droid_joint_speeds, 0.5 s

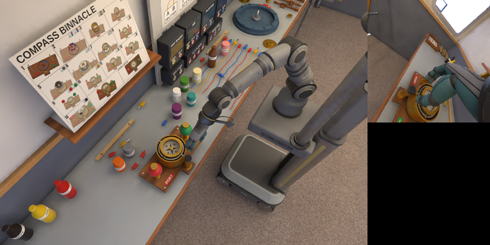R joints -42 26 24 86 -1 33 -15, 297 493 213, 1 2 -100, 24 97 2, 42, tips 13 11 105, 20 66 105, 6 66 106. Torso joints 527. Base. Camera 104 894 1069, 29 -45 -85, -83 -55 1

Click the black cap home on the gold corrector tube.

done
